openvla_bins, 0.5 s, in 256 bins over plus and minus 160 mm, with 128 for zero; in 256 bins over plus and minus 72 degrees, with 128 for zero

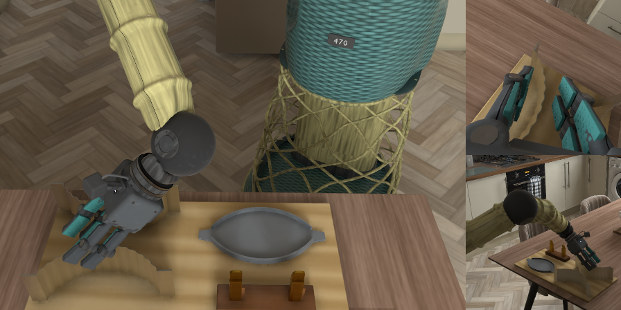R -224 132 745, -69 64 35, -26 -66 70, 40. Camera 710, 2 -72 -69

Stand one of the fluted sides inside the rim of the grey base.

127 141 141 128 129 127 90
